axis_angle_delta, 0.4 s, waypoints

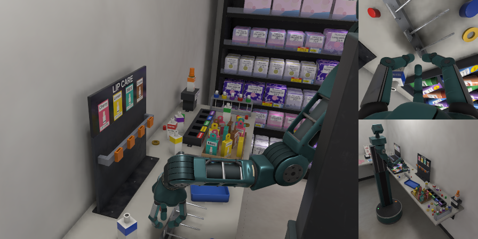R -55 437 91, 0 9 -100, -87 -49 -5, 20, tips 0 -18 153, 16 9 152, -16 9 152. Base. Camera -679 244 708, 88 23 -41, 28 -96 5

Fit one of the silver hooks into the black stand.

position: 0.5 0.2 -2.7; gripper: 2.0; thumb: 0.0 0.0 0.0; index: 0.0 0.0 0.0; middle: 0.0 0.0 0.0
base: 0.0 0.0 0.0
